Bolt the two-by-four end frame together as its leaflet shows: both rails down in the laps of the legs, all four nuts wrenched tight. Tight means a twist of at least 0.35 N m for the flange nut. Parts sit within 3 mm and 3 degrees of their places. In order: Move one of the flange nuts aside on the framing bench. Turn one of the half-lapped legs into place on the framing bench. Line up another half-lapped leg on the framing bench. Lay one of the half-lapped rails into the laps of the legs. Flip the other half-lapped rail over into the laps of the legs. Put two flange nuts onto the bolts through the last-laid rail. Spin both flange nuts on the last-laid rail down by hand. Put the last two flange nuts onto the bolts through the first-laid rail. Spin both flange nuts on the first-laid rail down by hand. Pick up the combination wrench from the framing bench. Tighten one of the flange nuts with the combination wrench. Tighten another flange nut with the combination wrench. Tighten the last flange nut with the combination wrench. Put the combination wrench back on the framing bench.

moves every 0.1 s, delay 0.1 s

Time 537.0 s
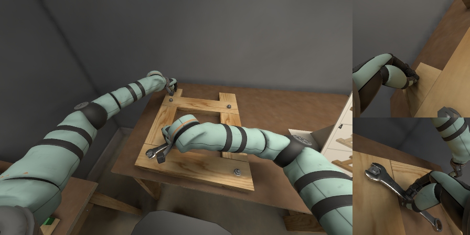C547 R491602306499600501454499589013t512527604i517552605m504553605e575577283 L495604397510595530450531419000t511459603i518457605m503457605e431566310

R505499490499515500500
R505499490500514500500
R504499491500513500500
R503500493499510500500t503512496
R502499495499506499500
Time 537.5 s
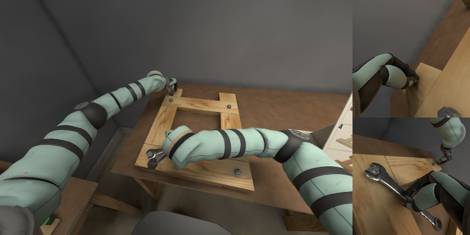C547 R493602301499600501479498598013t512528604i517553605m504553606e572573285 L495604397510595530450531419000t511459603i518457605m503457605e431566310

R502499497499503499500
R501499499
hold
hold
R501499502500497500500
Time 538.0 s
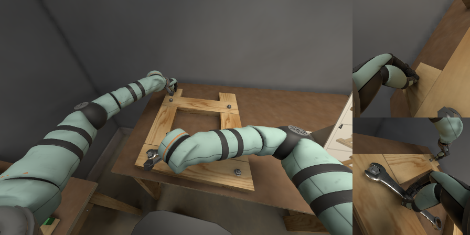C547 R494602300500600501485499599013t513528604i517553606m505554606e571571286 L495604397510595530450531419000t511459603i518457605m503457605e431566310

R500499505500494500500
hold
R501500503499498500500
R502500503
R504499503500500501500
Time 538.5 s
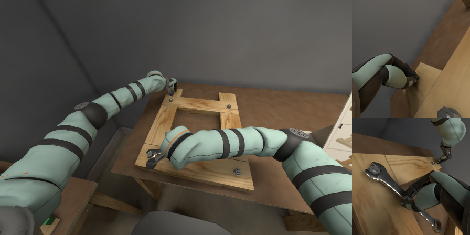C547 R493602301500600501479499598013t513526604i517552605m504552605e572573285 L495604398510595530450531419000t511459603i518457605m503457605e431566310

R508499505
R511499507
R512498507e510504496
R511497507
R509493506
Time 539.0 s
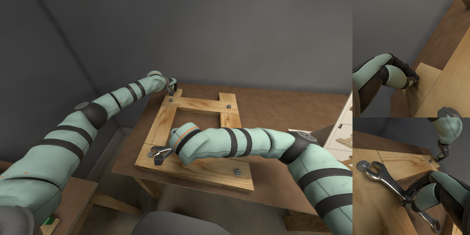C547 R498602304499600501479499598013t514526605i517552605m504552605e576574284 L495604398510595530450531419000t511459603i518457605m503457605e431566310

R506490504
R503493502
hold
hold
hold
